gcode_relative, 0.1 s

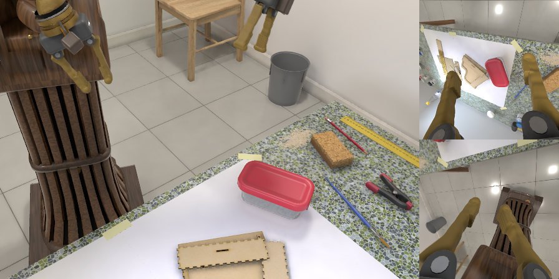R 406 116 1025, 8 34 -94, -6 -94 -35, 30. L 385 456 1049, 20 -39 -90, -57 70 -43, 100. Camera 1090 112 1455, -70 26 -66, 31 95 5

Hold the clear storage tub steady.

T1 G91 G1 X4.2 Y4.7 Z1.9 A1.9 B-0.4 C-0.2 S30.4
T2 G91 G1 X3.1 Y-1.6 Z0.0 A-2.2 B-0.6 C3.3 S100.0
